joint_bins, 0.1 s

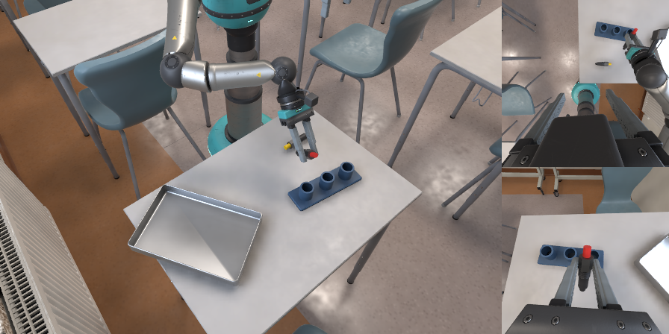R joints 56 43 -62 100 36 -76 -121, 547 -189 892, 60 -6 -80, -13 -99 -2, 26. L joints 128 17 -99 80 -55 99 -111, 390 13 1169, 0 0 -100, 11 -99 0, 80. Torso joints 226. Camera 932 -670 1626, -49 36 -80, 62 79 -2

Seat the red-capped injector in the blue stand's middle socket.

120 135 127 135 111 151 129 0 128 128 128 128 128 128 128 255 128
